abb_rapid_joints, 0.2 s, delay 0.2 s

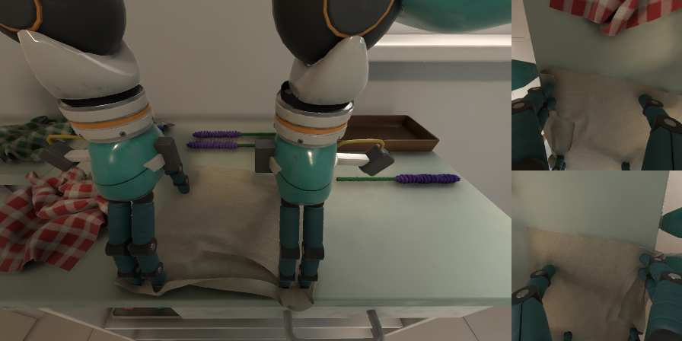R joints 78 37 -85 112 73 -78 -87, 340 -45 816, 0 0 -100, -100 1 0, 122, tips 0 -70 145, 12 69 146, -12 70 146. L joints 94 48 -107 117 -99 58 89, 342 121 817, -3 0 -100, 100 -1 -3, 123, tips 0 71 145, 12 -69 146, -12 -68 147. Torso joints 486. Base. Head 0 42. Camera 192 0 1049, 74 0 -67, 0 -100 0
T_ROB_R: MoveAbsJ [78.0,37.3,-84.8,111.8,72.7,-77.9,-87.3], vmax, fine, tool0;
T_ROB_R: g_MoveTo 122.0;
T_ROB_R: Set_thumb [0.0,-69.9,145.2];
T_ROB_R: Set_index [11.5,68.9,146.4];
T_ROB_R: Set_middle [-11.5,69.6,146.5];
T_ROB_L: MoveAbsJ [94.1,48.3,-107.3,117.4,-99.2,57.6,88.5], vmax, fine, tool0;
T_ROB_L: g_MoveTo 122.6;
T_ROB_L: Set_thumb [0.0,71.1,145.3];
T_ROB_L: Set_index [11.5,-68.6,146.4];
T_ROB_L: Set_middle [-11.5,-68.5,146.7];
Set_torso [485.7];
Set_base [0.0,0.0,0.0];
Set_head [-0.1,42.0];

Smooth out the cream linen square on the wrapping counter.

T_ROB_R: MoveAbsJ [77.9,37.3,-84.9,112.0,72.5,-77.9,-87.0], vmax, fine, tool0;
T_ROB_R: g_MoveTo 126.1;
T_ROB_R: Set_thumb [0.0,-75.3,145.2];
T_ROB_R: Set_index [11.5,73.4,146.3];
T_ROB_R: Set_middle [-11.5,73.4,146.5];
T_ROB_L: MoveAbsJ [94.0,48.5,-107.5,118.1,-99.8,57.6,89.2], vmax, fine, tool0;
T_ROB_L: g_MoveTo 125.8;
T_ROB_L: Set_thumb [0.0,76.2,145.3];
T_ROB_L: Set_index [11.5,-72.5,146.4];
T_ROB_L: Set_middle [-11.5,-73.3,146.7];
